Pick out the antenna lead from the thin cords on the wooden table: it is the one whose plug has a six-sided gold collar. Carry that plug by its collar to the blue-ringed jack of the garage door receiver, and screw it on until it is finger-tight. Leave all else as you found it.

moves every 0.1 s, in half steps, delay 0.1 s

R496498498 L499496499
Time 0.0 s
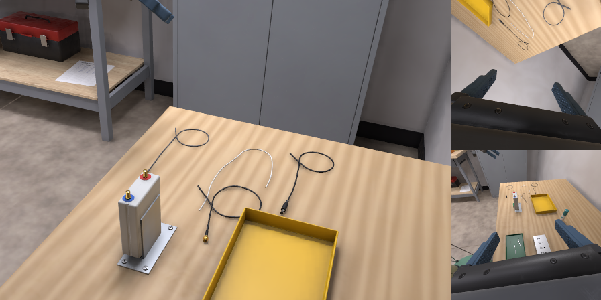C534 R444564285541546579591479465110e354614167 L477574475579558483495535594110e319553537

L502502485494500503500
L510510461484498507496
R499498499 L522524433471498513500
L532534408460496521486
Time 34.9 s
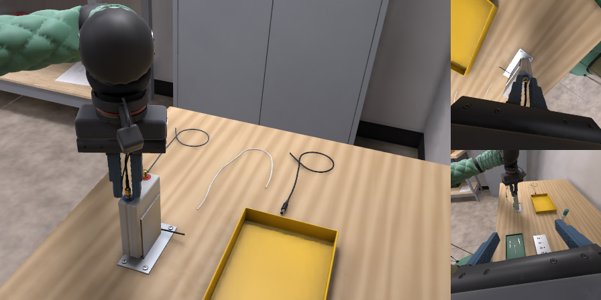C534 R443564284541546579591479465110e354613167 L471606379500600500400500493015e435587494

L499498499500390500500
L499498499500386500500
L497498500500388500500e503496497
L497496500500390500500
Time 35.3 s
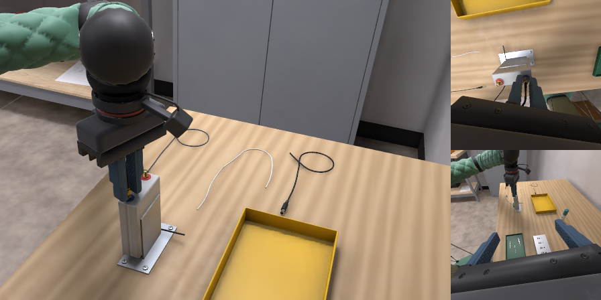C534 R443564284541546579591479465110e354613167 L471606379500600500436500423015e435586494

L497496500500390500500
L499498501500390500500e503494497
L499498501500390500500
L497496500500404500485
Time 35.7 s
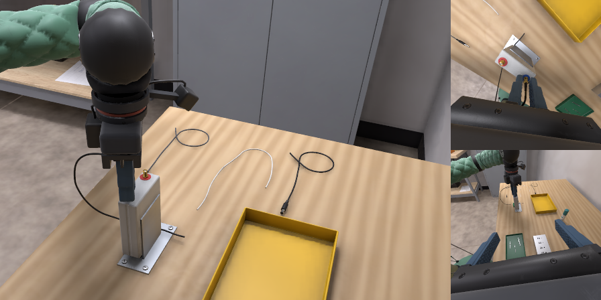C534 R443564284541546579591479465110e354613167 L471606379500600500523500403015e435584495

L497496500500440500500
hold
hold
hold
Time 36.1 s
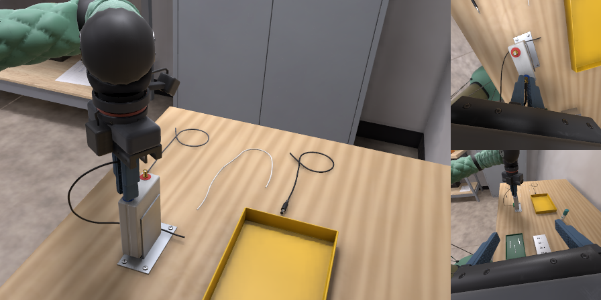C534 R443564284541546579591479465110e354613167 L471606379499600500564501423008e435583495

hold
hold
hold
L499498501501544499500
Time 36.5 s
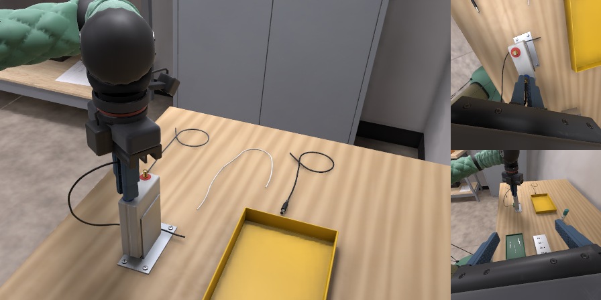C534 R443564284541546579591479465110e354613167 L471606379499600500563500423008e435583495

L499498501501590499500e506506495
L499498501500610500500
L499498501500612500500
L499498501500612500500
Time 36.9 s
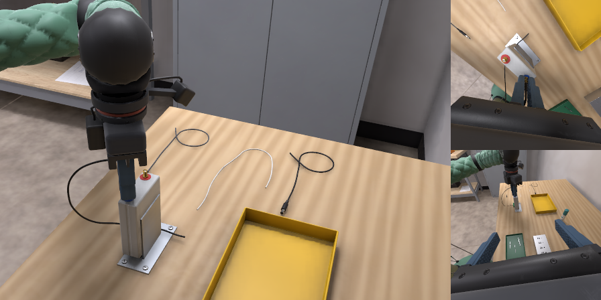C534 R443564284541546579591479465110e354613167 L471606379500600500517500401008e435584495

L497498500500612500500e506506492
L497498500500610500500
L497498500500612500500
L497498500501612501500
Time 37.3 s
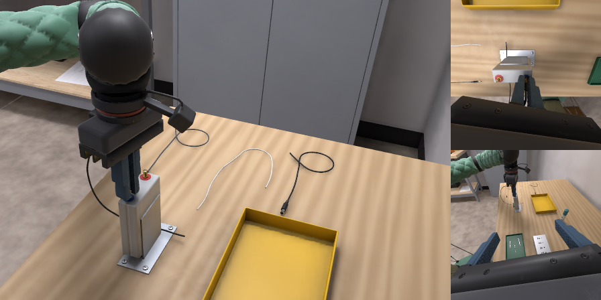C534 R443564285541546579591479465110e353613167 L471606379500600500439500420008e435585495

L497498500501610501500
L499498499500610500500e506508495
L497498500500612500500
L497498500500612500500
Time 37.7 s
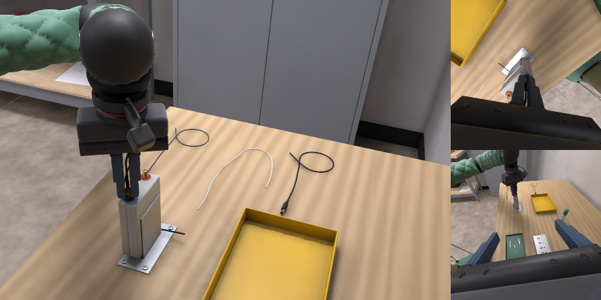C534 R443564285541546579591479465110e354613167 L471606379500600500401500489008e435587494

L497498500500614500500e504506493
L496498498500610500510
L496498498500584500507
L496498498500538500500
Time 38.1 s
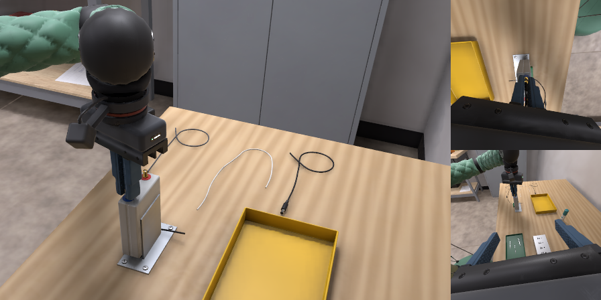C534 R444564284541546579591479465110e353613167 L471606379500600500418500557008e435588494

L497496500499510501500
L499496501
L499498501500472500500
L497498500501428499500
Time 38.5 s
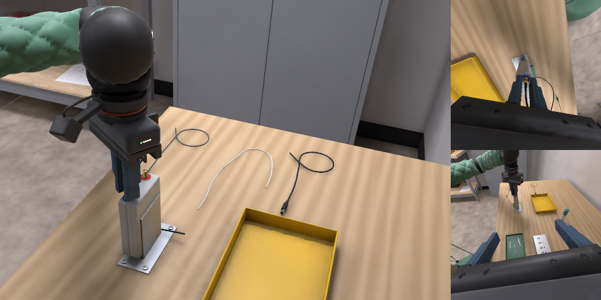C534 R443564284541546579591479465110e353613167 L471606379500600500437500577015e435589494

L499496499500398500500
L499496499500388500500e504494496
L499498501500388500500
L499496501500388500500
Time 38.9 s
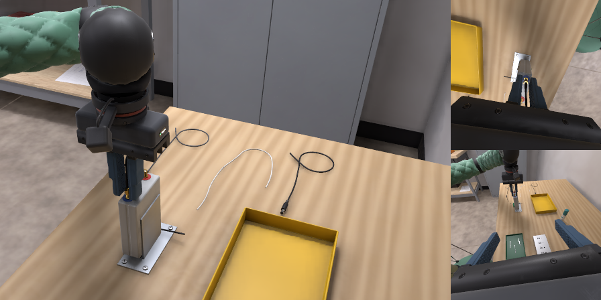C534 R443564284541546579591479465110e354613167 L471606379500600500403500524015e435588494

L497496500500388500500e503492497
L497498500500390500500
L497498500500388500500
L497498500500388500500
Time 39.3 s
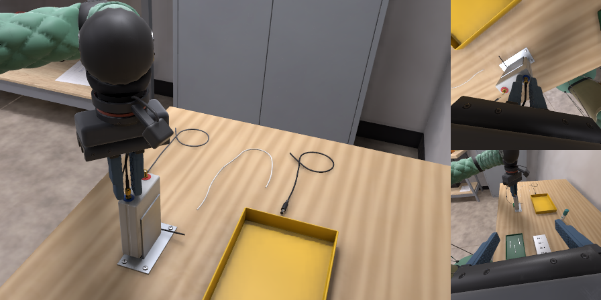C534 R443564284541546579591479465110e354613167 L471606379500600500416500446015e435586495

L499496499500388500500
L497496500500388500500e503492497
L497498500500388500500
L499496501499388499500
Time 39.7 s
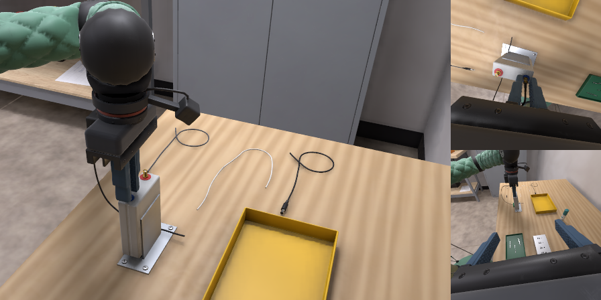C534 R444564284541546579591479465110e354613167 L471606379499600500481500402015e435585495

L499498501500390500500
L499498501500400500485
L499498499501444499500
L497496500501480499500
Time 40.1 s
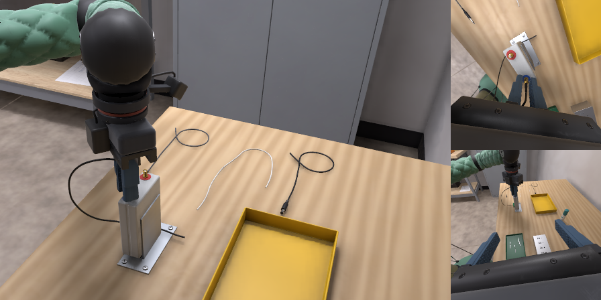C534 R443564284541546579591479465110e354613167 L471606379499600500549500413015e435584495

L497496500
hold
hold
hold
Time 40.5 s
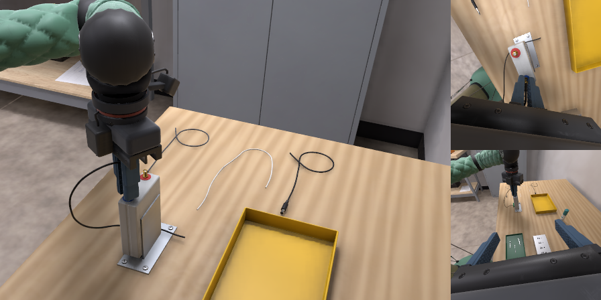C534 R444564284541546579591479465110e354613167 L471606379500600501563501423008e435584495

L497496500500544500500e504500496
L497496500500590500500
L497496500500610500500
L497496500500612500500
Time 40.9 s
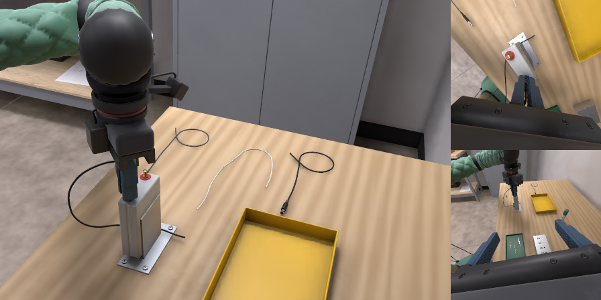C534 R443564285541546579591479465110e354613167 L471606379500600500546500411008e435584495

L497496500500608500500e506504492
L497496500501610501500
L497496500501610501500
L497496500500608500500
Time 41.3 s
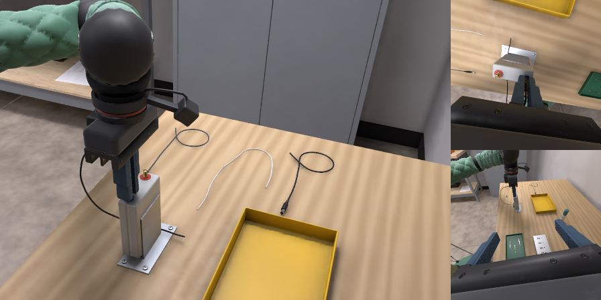C534 R443564285541546579591479465110e353613167 L471606379500600500457500410008e435585495

L497496500500610500500
L497496500500612500500e506504492
L497496500500612500500
L497496500500610500500
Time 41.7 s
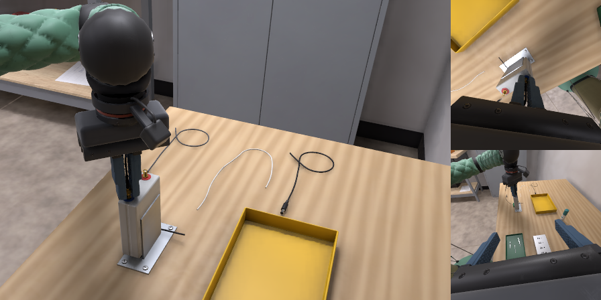C534 R443564285541546579591479465110e353613167 L471606379500600500409500458008e435587494

L497496500501610501500
L497496500501610501500
L497496500500594500500
L497496500499554499500e503502497
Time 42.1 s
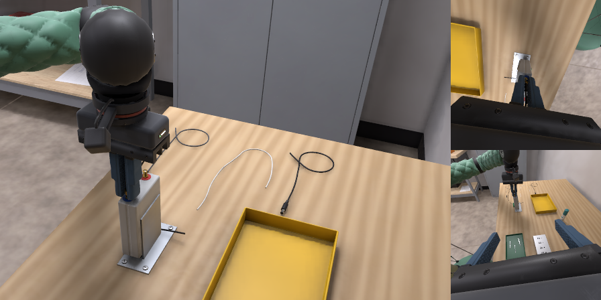C534 R443564284541546579591479465110e353613166 L471606379500600501407499536008e436588494

L497496500500518500500
hold
hold
L497496500500500500522
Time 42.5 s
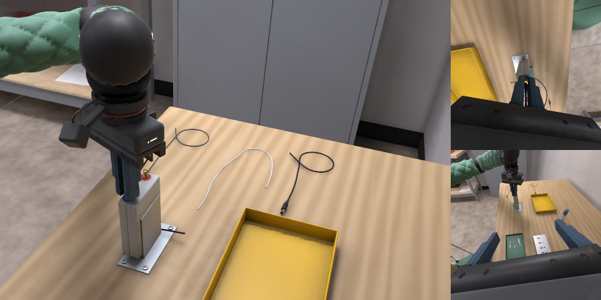C534 R443564284541546579591479465110e354613167 L471606379500600501424499565008e436588494

hold
hold
hold
L499490501
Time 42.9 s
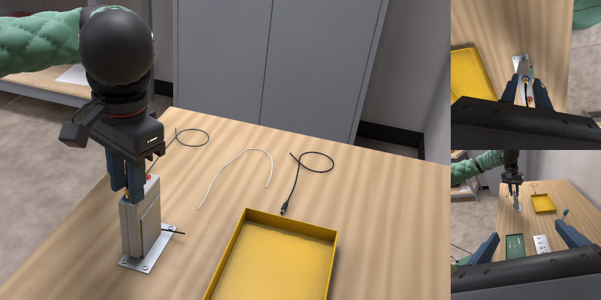C534 R443564284541546579591479465110e354613167 L471606379500600501424499565030e436588494

L499468501e504472496
Re503502503 L499442501496500498500e501454499
L497412503490500495500e497454503
L494406505482500492500
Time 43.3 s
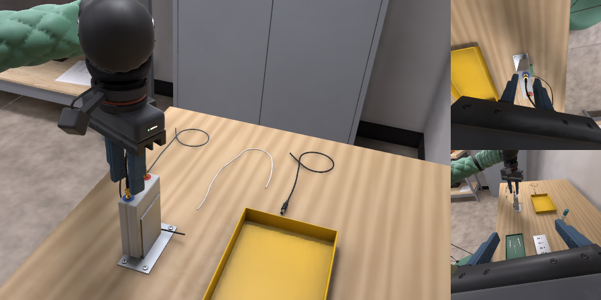C534 R444564285541546579591479465110e353613167 L471600379500600500424500565030e435582494

L493414510468500486500
L491434517457500483500
L489452524454500483500
L488462531454500483500
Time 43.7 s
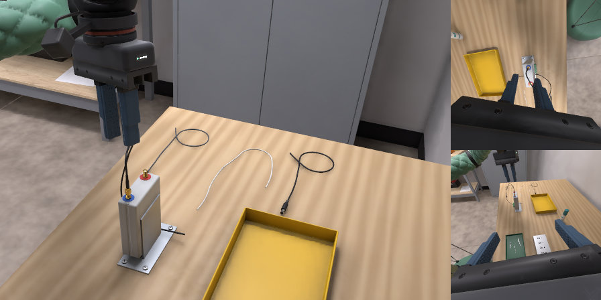C534 R443564284541546579591479465110e353613166 L470583381509597479425521563030e427579502

L483470543453500481500
L478476553458500484500
L477484554472500491500
L482492542486500494500
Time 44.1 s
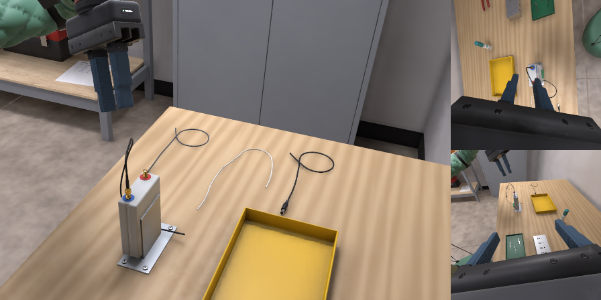C534 R443564285541546579591479465110e353613166 L468577388520585452429546553030e405582521

L491496519
R500500497 L496498504
hold
hold
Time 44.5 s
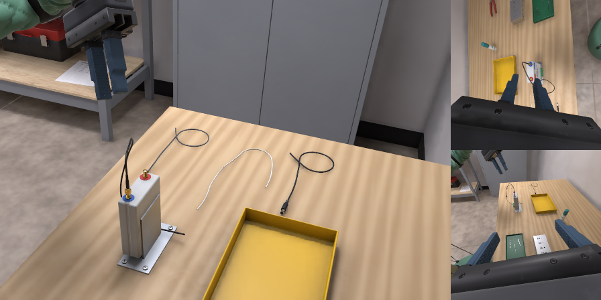C534 R444564285541546579591479465110e353613167 L465576395523580444431554549030e394582526

hold
L496496498
L496496496
hold
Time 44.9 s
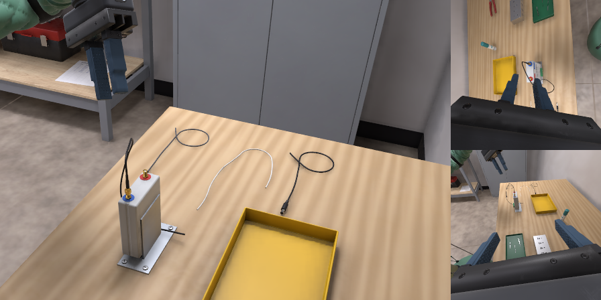C534 R444564285541546579591479465110e353613167 L465576396523580444431554549030e394582526

hold
hold
hold
hold
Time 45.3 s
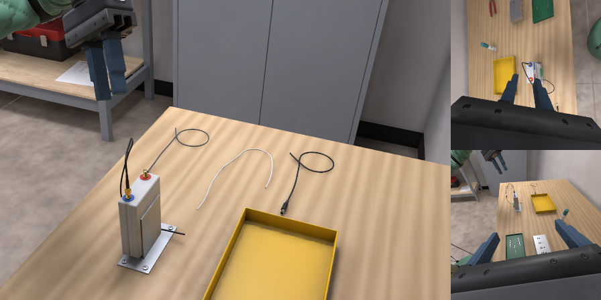C534 R444564284541546579591479465110e353613167 L465576395523580444431554549030e394582526

hold
hold
hold
hold
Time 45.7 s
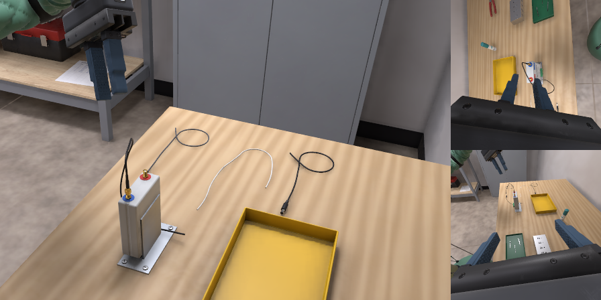C534 R443564284541546579591479465110e353613166 L465576395523580444431554549030e394582526

hold
hold
hold
hold
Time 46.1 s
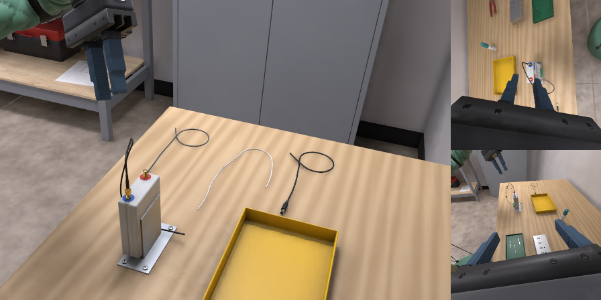C534 R443564284541546579591479465110e353613166 L465576395523580444431554549030e394582526

done
